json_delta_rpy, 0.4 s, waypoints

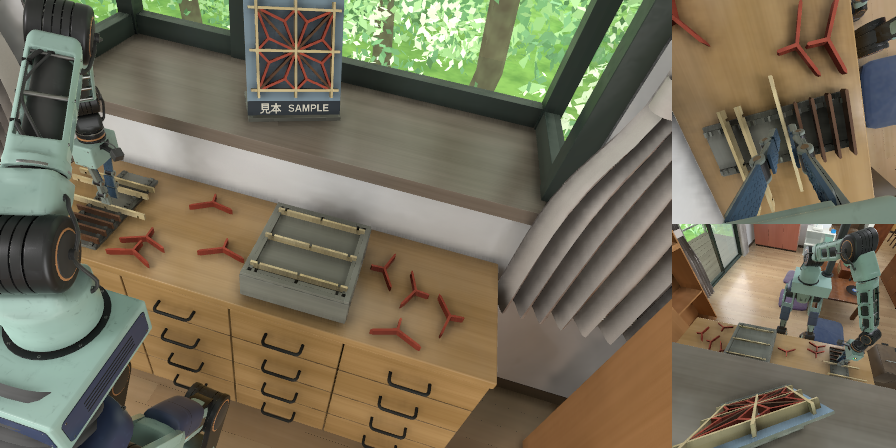R 500 288 73, -1 -1 -100, -100 0 1, 18. Base. Camera -269 -451 934, 71 11 -69, 26 -96 12

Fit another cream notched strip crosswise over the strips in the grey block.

{"arm": {"position": {"x": -0.7, "y": 1.4, "z": -28.0}, "rotation": {"roll": 0.3, "pitch": -0.3, "yaw": 0.1}}, "base": {"forward": -0.2, "left": 0.2, "turn_left": 0.0}}
